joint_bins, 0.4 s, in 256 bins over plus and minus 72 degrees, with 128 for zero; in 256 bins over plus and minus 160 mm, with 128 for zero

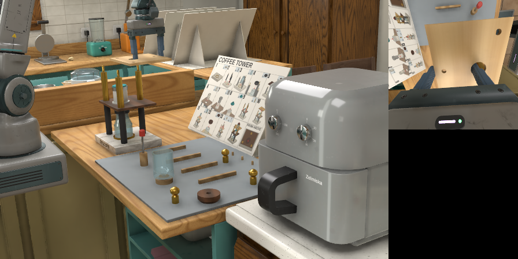R joints -30 12 -29 100 6 68 89, 510 40 1200, 1 -1 -100, -100 -1 -1, 79. Torso joints 599. Base. Camera -154 -1482 1422, 46 85 -27, 87 -48 -5

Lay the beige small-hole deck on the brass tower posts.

112 130 130 126 129 128 146 160 128 128 128 128
